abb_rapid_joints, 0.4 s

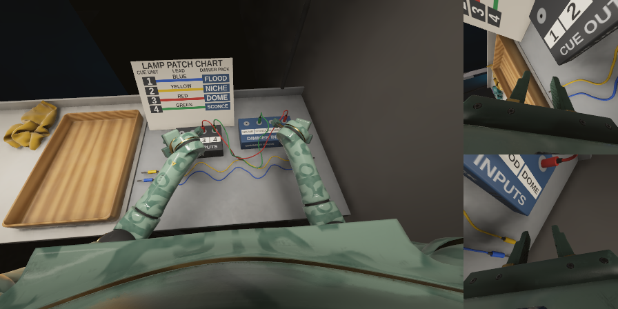R joints 11 2 -9 95 -8 -90 -21, 498 -317 123, 50 -53 -69, 63 -32 71, 40. L joints 15 4 -32 94 1 -112 7, 476 205 127, 49 53 -69, -63 -33 -70, 37. Torso joints 455. Base. Head -4 59. Camera 100 -5 676, 51 -4 -86, -7 -100 0
T_ROB_R: MoveAbsJ [10.9,2.4,-8.7,95.1,-8.0,-90.1,-20.7], vmax, fine, tool0;
T_ROB_R: g_MoveTo 40.1;
T_ROB_L: MoveAbsJ [15.4,4.1,-32.2,94.0,1.5,-111.8,6.7], vmax, fine, tool0;
T_ROB_L: g_MoveTo 37.5;
Set_torso [454.7];
Set_base [0.0,0.0,0.0];
Set_head [-4.3,59.1];

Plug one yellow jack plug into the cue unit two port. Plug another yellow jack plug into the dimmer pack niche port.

T_ROB_R: MoveAbsJ [11.9,1.0,-11.6,89.4,-10.4,-103.2,-30.1], vmax, fine, tool0;
T_ROB_L: MoveAbsJ [16.0,5.5,-29.9,90.5,7.8,-124.3,-8.5], vmax, fine, tool0;
